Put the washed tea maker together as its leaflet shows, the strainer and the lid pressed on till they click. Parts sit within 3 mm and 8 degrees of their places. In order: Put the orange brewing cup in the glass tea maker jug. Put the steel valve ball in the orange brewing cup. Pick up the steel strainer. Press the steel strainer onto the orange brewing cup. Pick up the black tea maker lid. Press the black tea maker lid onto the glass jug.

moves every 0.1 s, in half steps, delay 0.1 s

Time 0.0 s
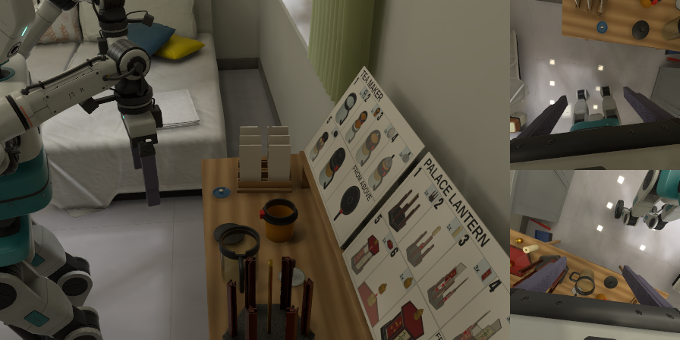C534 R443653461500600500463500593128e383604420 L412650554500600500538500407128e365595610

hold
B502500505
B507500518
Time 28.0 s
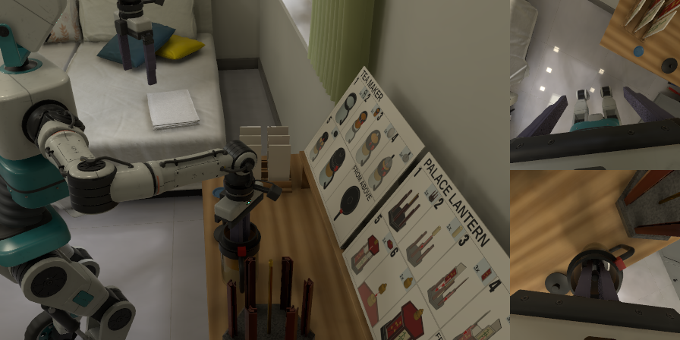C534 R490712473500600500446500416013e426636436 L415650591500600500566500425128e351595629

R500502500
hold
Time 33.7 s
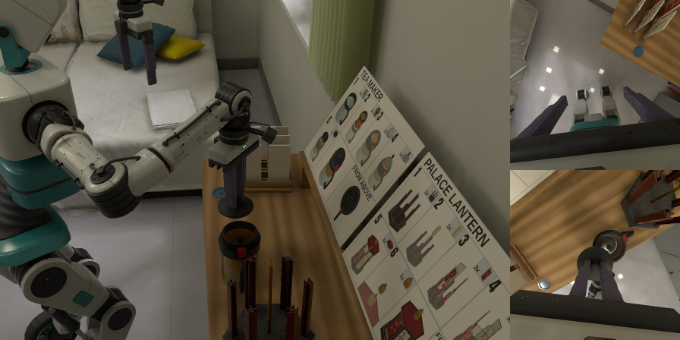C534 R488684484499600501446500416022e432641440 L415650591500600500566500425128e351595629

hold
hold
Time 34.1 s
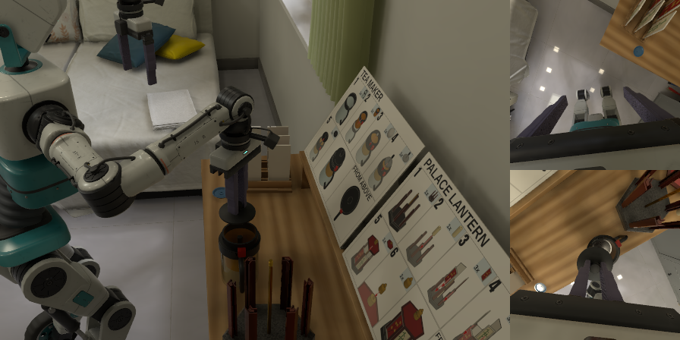C534 R488684481500600500446500416022e431640439 L415650591500600500566500425128e351595629

R509518464
R509524464
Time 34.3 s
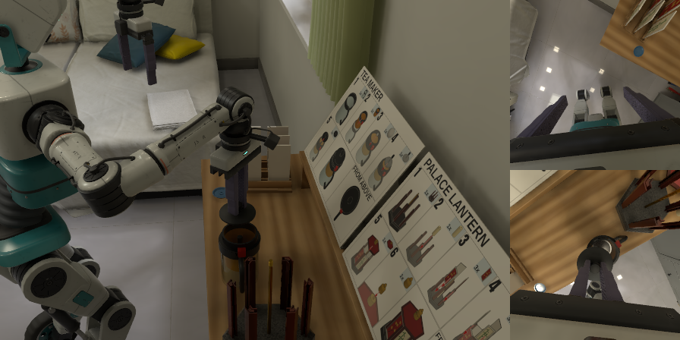C534 R489685479500600500446500416022e430639438 L415650591500600500566500425128e351595629

R504526476
R501522487
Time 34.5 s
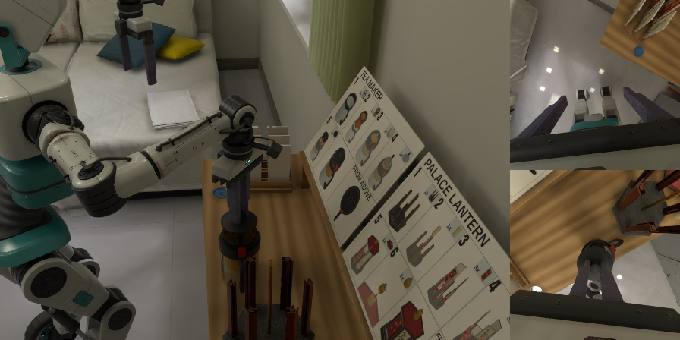C534 R490689474500600500446500416022e427638437 L415650591500600500566500425128e351595629

R501518498
R502516499
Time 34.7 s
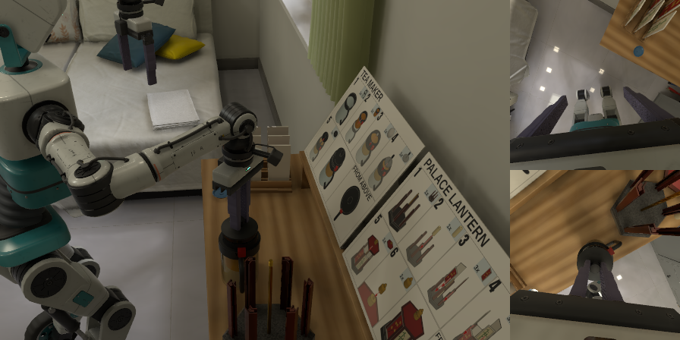C534 R490691474500600500446500416022e426637436 L415650591500600500566500425128e351595629

R500514500
R500508500
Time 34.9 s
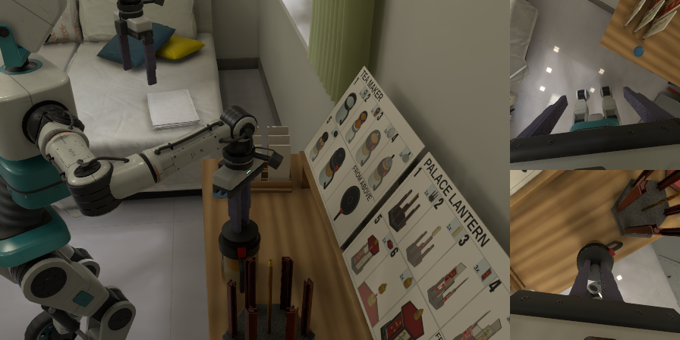C534 R490692474500600500446500416022e426637436 L415650591500600500566500425128e351595629

hold
hold
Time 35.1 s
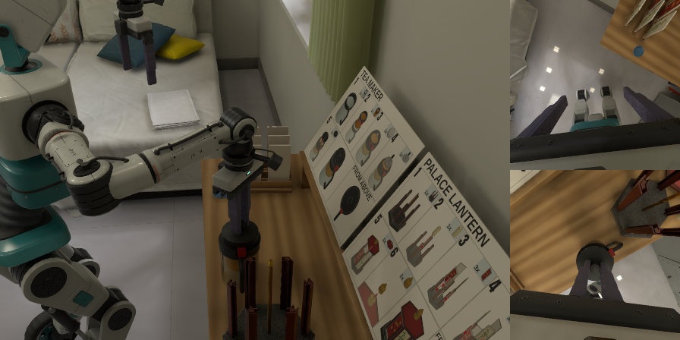C534 R490693474500600500446500416022e426637436 L414650591500600500566500425128e351595629

R500512500
R500518500
R500522500
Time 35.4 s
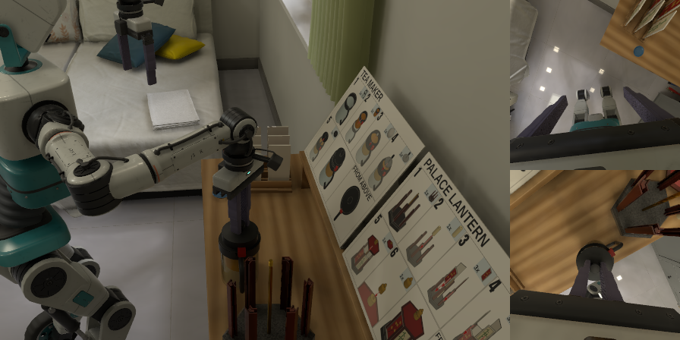C534 R490693474500600500446500416022e426637436 L414650591500600500566500425128e351595629

R500526500
hold
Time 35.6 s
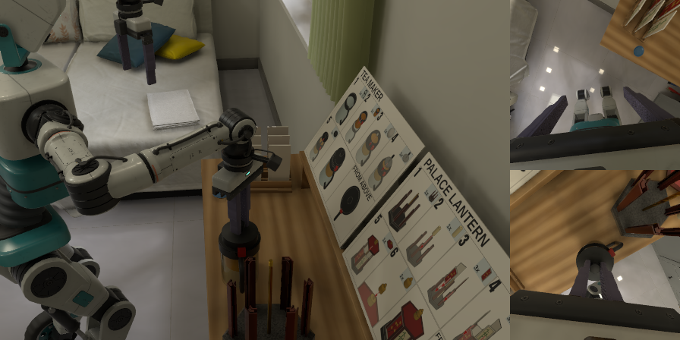C534 R490693474501600500446501416022e426637436 L414650591500600500566500425128e351595629

hold
R500518500
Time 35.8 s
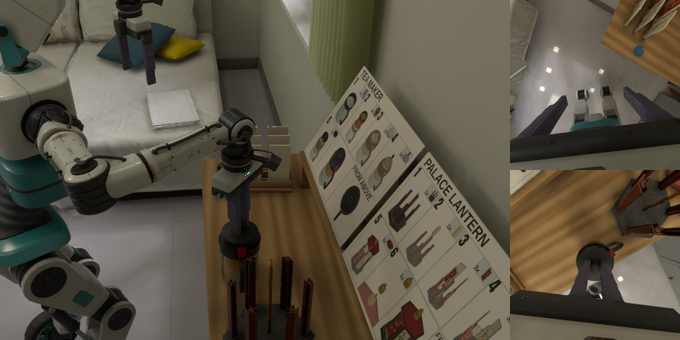C534 R490693474501600500446501416022e426637436 L414650591500600500566500425128e351595629

R500510500
R500502500
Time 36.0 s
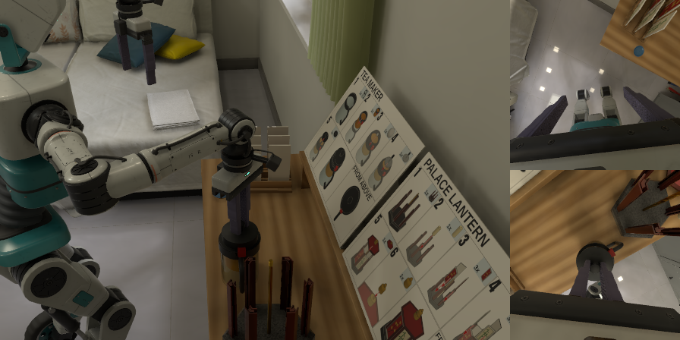C534 R490693474501600500446501416022e426637436 L414650591500600500566500425128e351595629

R500494500
hold
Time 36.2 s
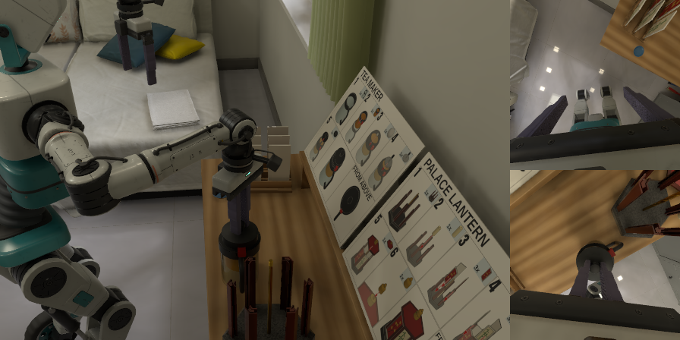C534 R490693474500600500446500416022e426637436 L415650591500600500566500425128e351595629

hold
R500496500
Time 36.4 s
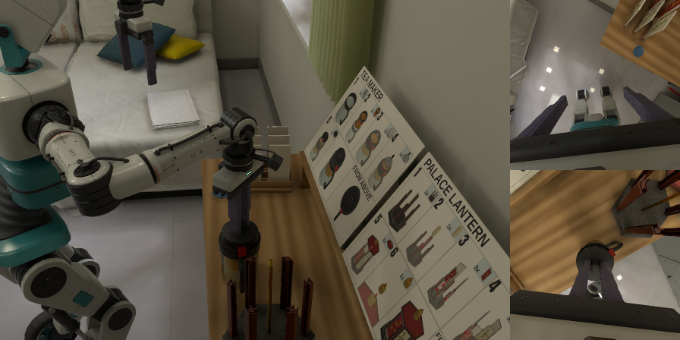C534 R490693474500600500446500416022e426637436 L415650591500600500566500425128e351595629

hold
hold
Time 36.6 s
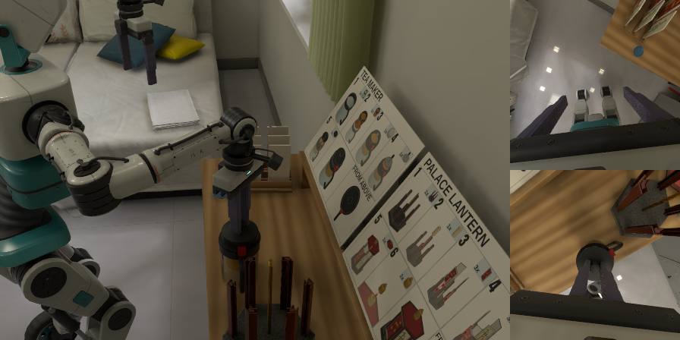C534 R490692474500600500446500416022e426637436 L415650591500600500566500425128e351595629

R501504502
R501506502500500500516
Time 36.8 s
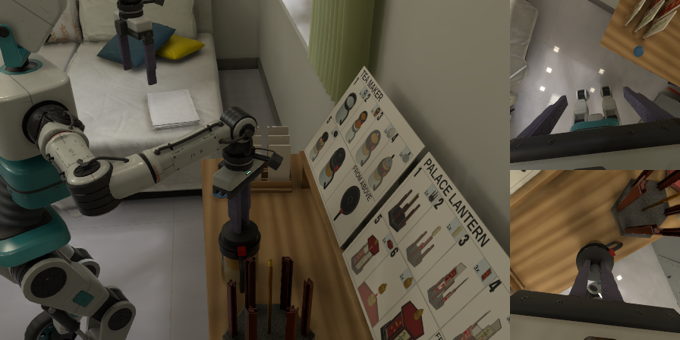C534 R490692474500600500446500416022e426637436 L415650591500600500566500425128e351595629

R500504500
hold
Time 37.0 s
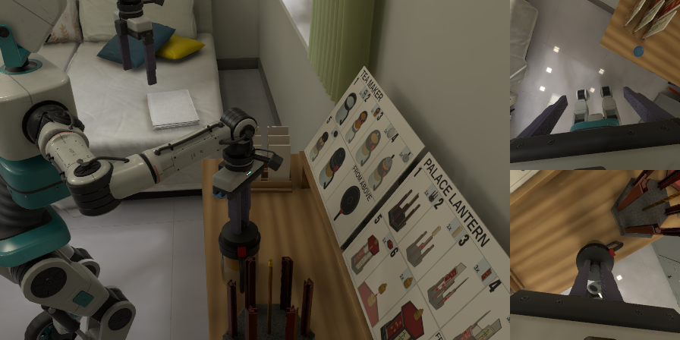C534 R490693474500600500446500416022e426637436 L415650591500600500566500425128e351595629

hold
hold
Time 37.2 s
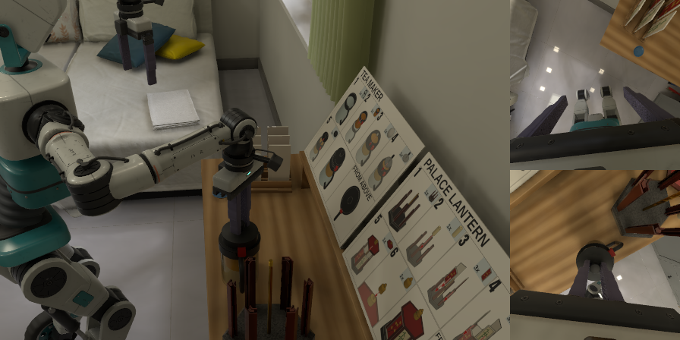C534 R490693474500600500446500416035e426637436 L415650591500600500566500425128e351595629

hold
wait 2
R500480500
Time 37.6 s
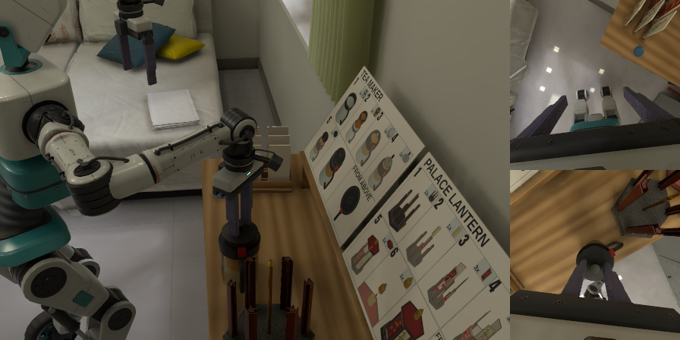C534 R490693474500600500446500416038e426637436 L415650591500600500566500425128e351595629

R499456498
R505442488
